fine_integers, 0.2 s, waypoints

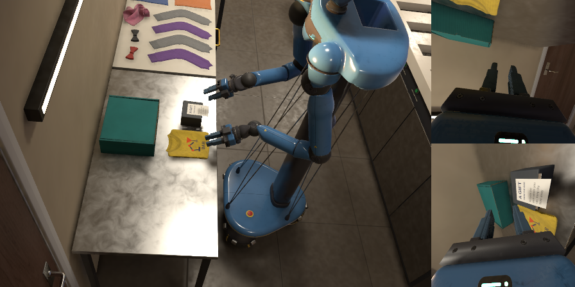R 434 -129 202, 83 0 -56, -56 1 -83, 42. L 429 159 190, 93 16 -34, -17 99 0, 26. Base. Camera 586 1309 1653, -10 -61 -79, -99 0 13
43400,-12863,20231,-16264,16340,-8631,4186,42863,15929,18958,-1642,19102,1131,2631,0,0,0

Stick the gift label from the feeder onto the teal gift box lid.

43498,-12904,20179,-16269,16349,-8618,4186,42959,15886,18924,-1639,19114,1136,2631,-4408,14,-1
